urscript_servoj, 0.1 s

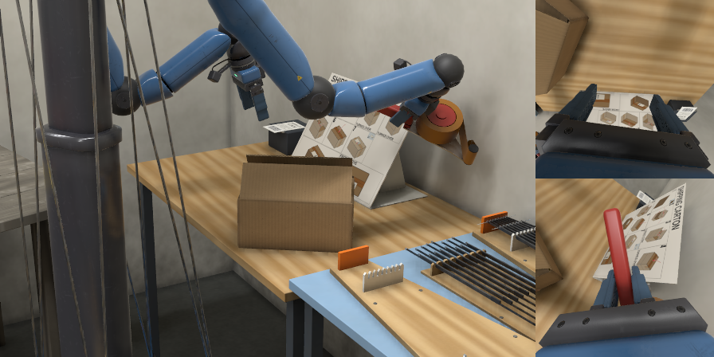R joints 47 31 74 50 -111 50, 531 -468 253, 39 63 -67, 87 -3 49, 26. L joints -45 16 109 -4 -109 5, 429 -110 247, 24 -14 -96, 62 79 4, 94. Torso joints 746. Base. Camera -1402 -1173 821, 82 46 -34, 49 -87 0
servoj([0.8263, 0.5382, 1.2895, 0.8811, -1.9402, 0.8800]) # right
rq_move(184) # right
servoj([-0.7848, 0.2760, 1.9020, -0.0769, -1.9055, 0.0790]) # left
rq_move(1) # left
set_torso([0.746])
set_base([0.000, 0.000, 0.0000])

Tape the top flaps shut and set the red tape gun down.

servoj([0.8249, 0.5335, 1.3191, 0.9188, -1.9351, 0.9339]) # right
rq_move(255) # right
servoj([-0.7793, 0.2966, 1.8836, -0.0364, -1.9186, 0.0976]) # left
set_base([0.000, 0.000, 0.0002])
